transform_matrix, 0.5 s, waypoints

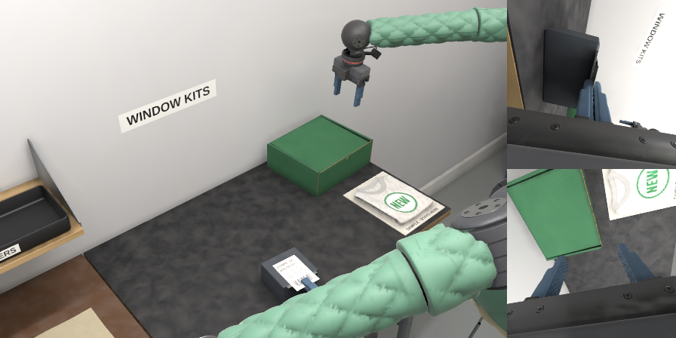R 836 -212 354, 7 0 -100, -100 -1 -7, 74. L 526 237 78, 99 -10 -6, 6 0 100, 0. Base. Camera -202 983 1223, 63 -50 -59, -63 -78 -2
right matrix: 0.013 -0.998 0.069 0.836 -1.000 -0.013 -0.001 -0.212 0.002 -0.069 -0.998 0.354; gripper: 0.074
left matrix: 0.097 0.056 0.994 0.526 0.995 -0.004 -0.096 0.237 -0.002 0.998 -0.056 0.078; gripper: 0.000
base: 0.000 0.000 0.000

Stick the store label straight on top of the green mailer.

right matrix: 0.013 -0.998 0.069 0.836 -1.000 -0.013 0.000 -0.212 0.001 -0.069 -0.998 0.354
left matrix: 0.093 0.144 0.985 0.528 0.996 -0.015 -0.092 0.237 0.002 0.990 -0.144 0.087
